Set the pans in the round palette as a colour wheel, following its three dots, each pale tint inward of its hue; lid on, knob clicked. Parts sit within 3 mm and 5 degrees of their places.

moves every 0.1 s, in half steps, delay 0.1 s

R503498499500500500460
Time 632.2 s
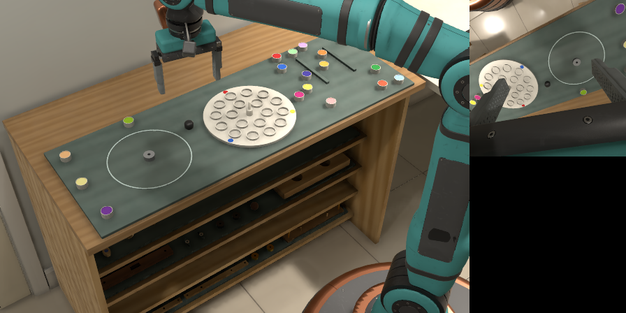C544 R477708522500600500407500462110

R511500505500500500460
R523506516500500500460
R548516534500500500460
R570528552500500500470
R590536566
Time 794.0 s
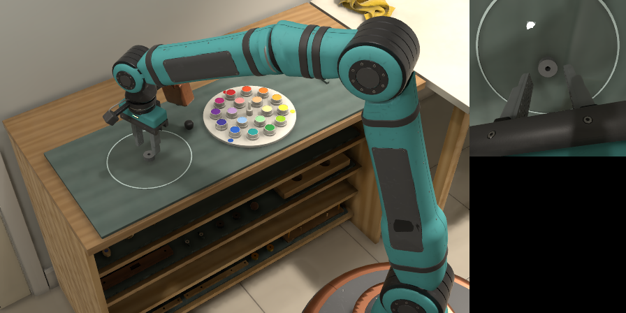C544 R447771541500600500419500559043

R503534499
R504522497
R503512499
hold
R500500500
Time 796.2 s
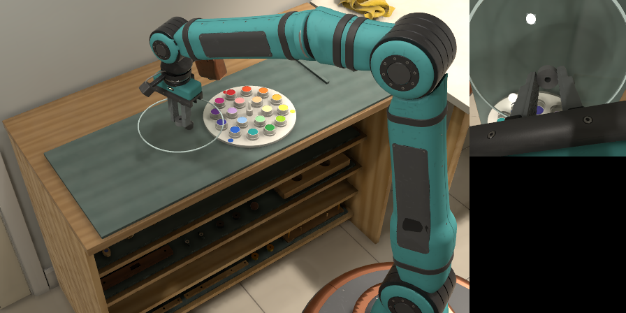C544 R469760555499600500419500559025

R618496568
R618498568
R617500570
R615498569
R607500563
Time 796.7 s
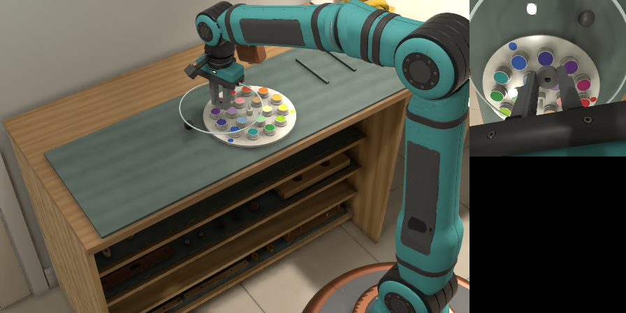C544 R493760570499600500419500559025

R596504555
R568510538
R541516522
R516514508
hold
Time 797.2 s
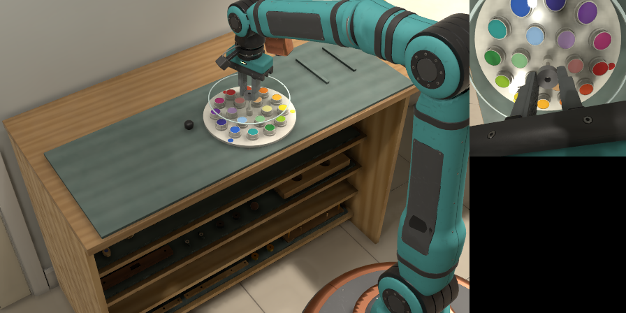C544 R509762579500600500419500559025

hold
hold
R501506498
R499514497
R499518497
R501518498
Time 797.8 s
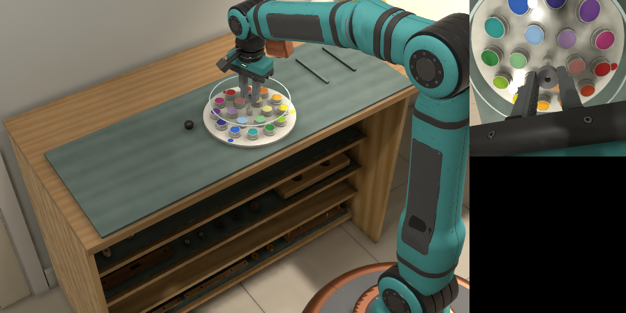C544 R509764579500600500419500559025

R503518499
R503522499
R501522498
R501520498
R501514498
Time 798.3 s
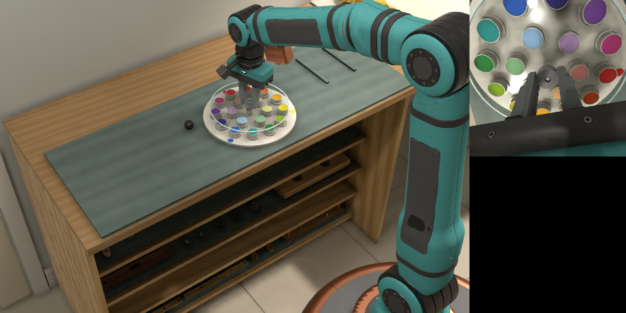C544 R509769579500600500419500559025

hold
R502502501
hold
hold
R501498498500500500513
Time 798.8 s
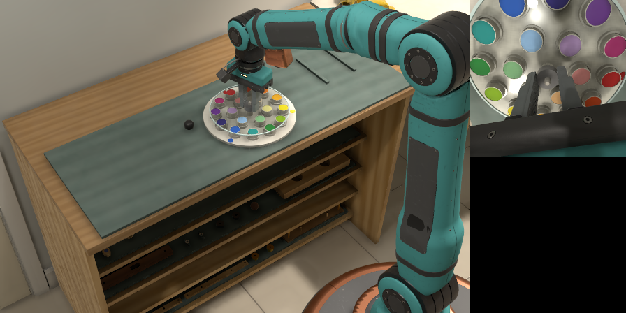C544 R509771579500600500419500559025

hold
hold
hold
R503488499
R503470499
R485450495
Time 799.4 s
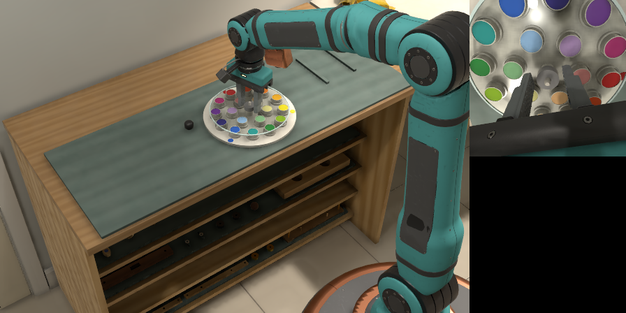C544 R509771579500600500419500559038

R454438489
R418442481
R389460473
R373480470
R367496467
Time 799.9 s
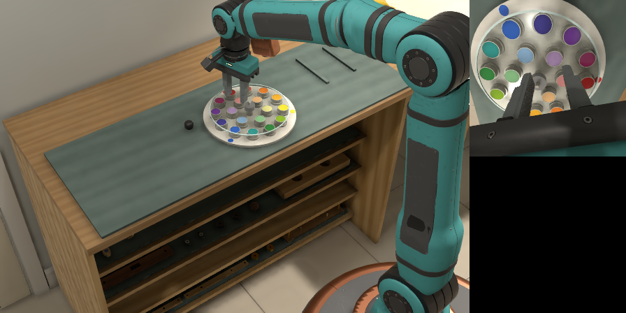C544 R498761577500600500420500559038

R375514469
R391532474
R418544481
R454544489
R483532494
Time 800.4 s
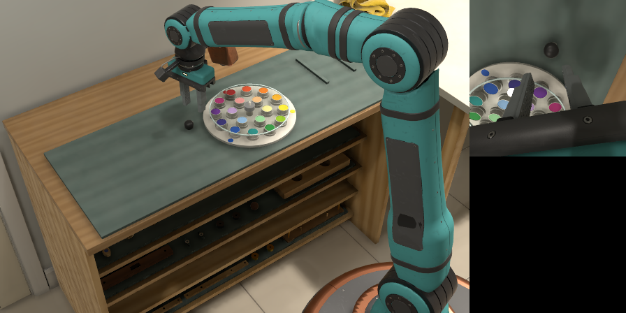C544 R472764571501600500419500559038

R499518497
hold
hold
hold
R502514496
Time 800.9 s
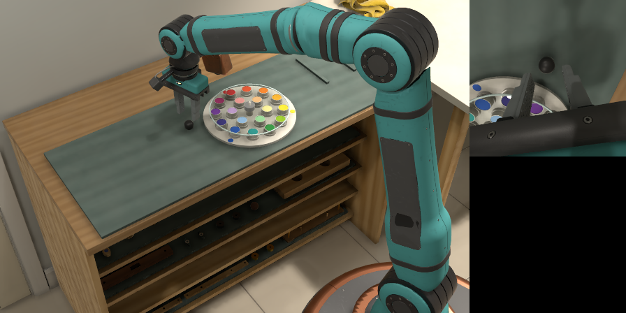C544 R470769570500600500419500559038

R501528494
R501538494
R502532496
R503522499
R503514499
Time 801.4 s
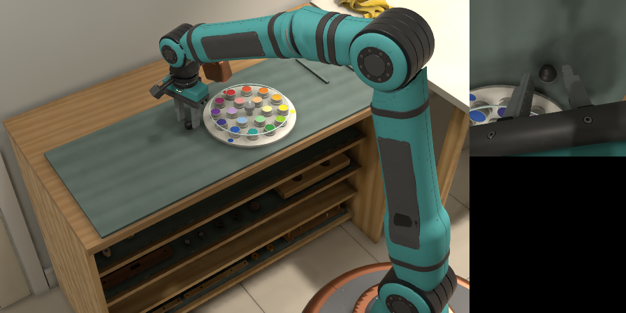C544 R470775569500600500419500559038

hold
hold
hold
R503496499500500500462
hold
hold
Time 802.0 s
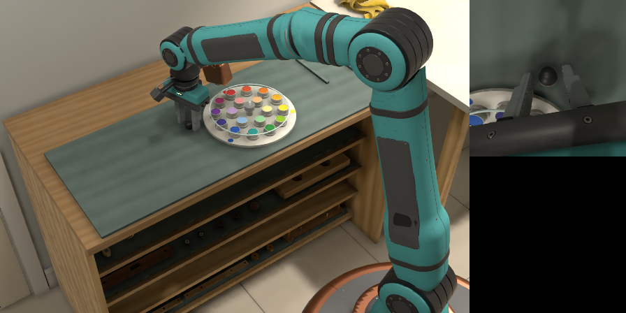C544 R470777569500600500419500559030

hold
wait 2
R503480499
R506458501
R528428507
R554412513
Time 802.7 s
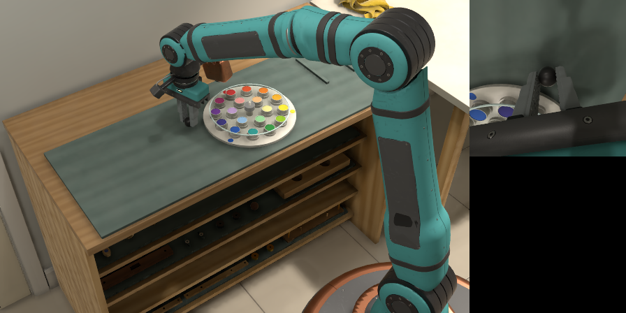C544 R470773569500600500419500559023

R588418520
R612436525
R627462530
R634480531
R626494530
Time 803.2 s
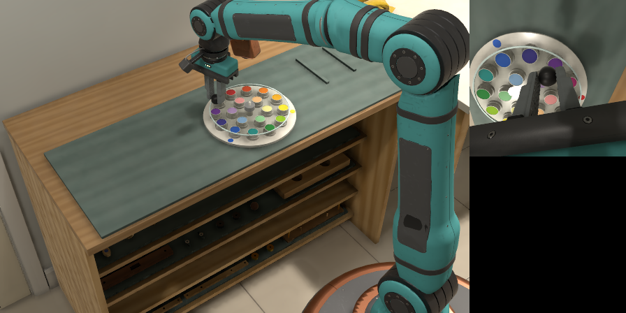C544 R490759575500600500419500559023

R612502525
R580510519
R548518510
R520516505
hold
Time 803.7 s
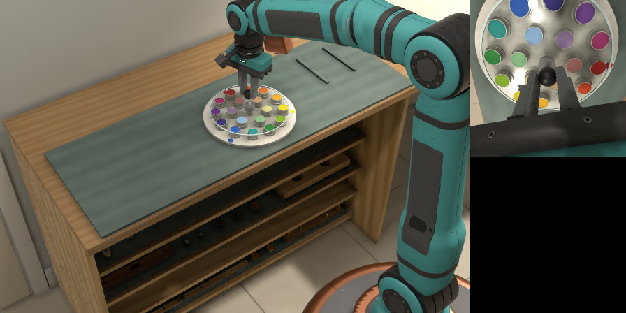C544 R509761579500600500419500559023

hold
hold
R502504496
R502510496
R502514496
R501514498
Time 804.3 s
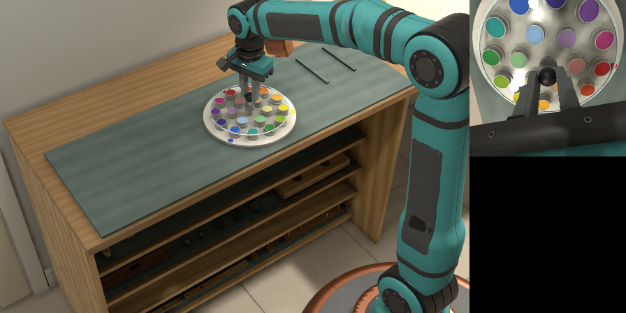C544 R509763579500600500419500559023

R501512498
R501510498
R501506498
hold
hold
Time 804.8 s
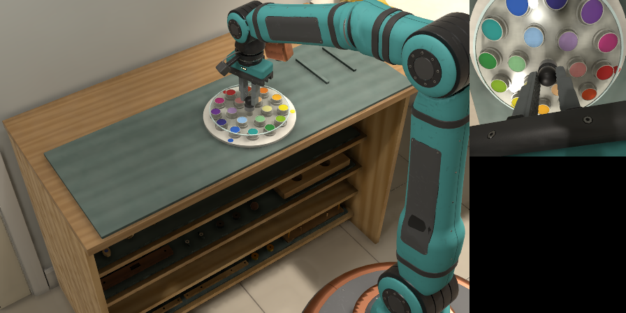C544 R509766579500600500419500559023

hold
R503502499
R503508499
R503510499
R501512498
R501516498
R501518498
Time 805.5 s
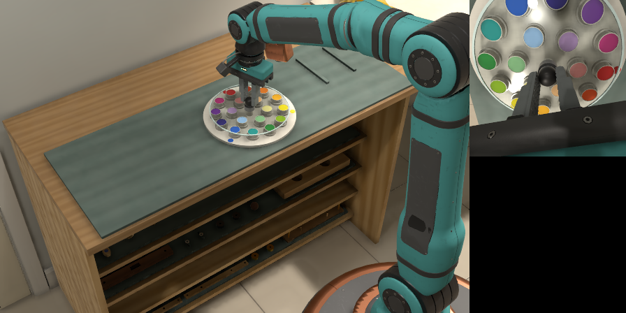C544 R509766579500600500419500559023

hold
hold
R501510498
R501502498
R501498498
R501494498
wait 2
R501494498500498500518
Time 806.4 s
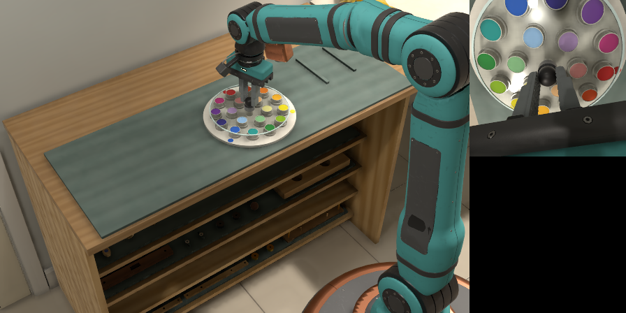C544 R509767579500600500419500559023

hold
hold
hold
R503496499
R503480499
R501460498500500500540
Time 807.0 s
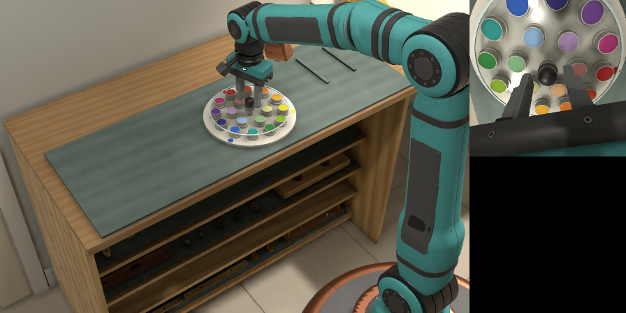C544 R509766579500600500419500559041

R497426492500500500540
R492400485500500500540
R478386467502500501540
R466390450500500500528
R457408437
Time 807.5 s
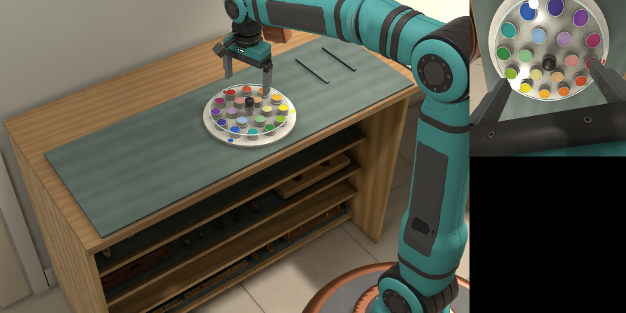C544 R507749576500600501419500559110

R456428434
R462452446499500502500
R473470460
R486482478
hold
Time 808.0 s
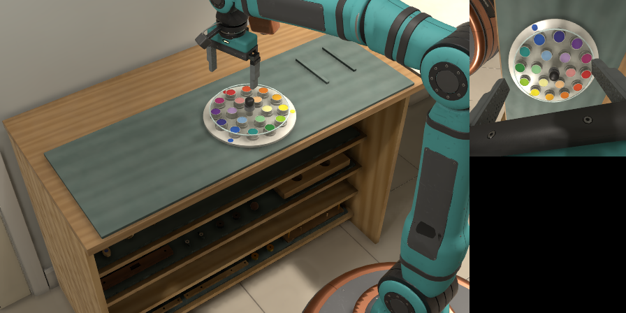C544 R499736565500600501419500559110

hold
hold
hold
hold
hold
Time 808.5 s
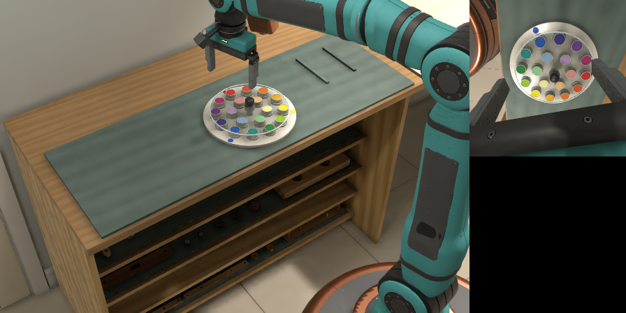C544 R498736564500600500419500559110

hold
hold
hold
hold
hold
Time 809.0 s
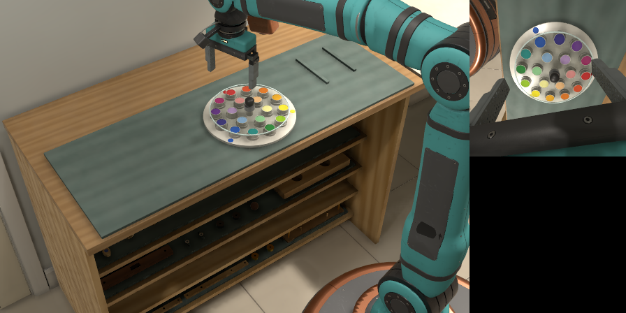C544 R498736564500600500419500559110

done
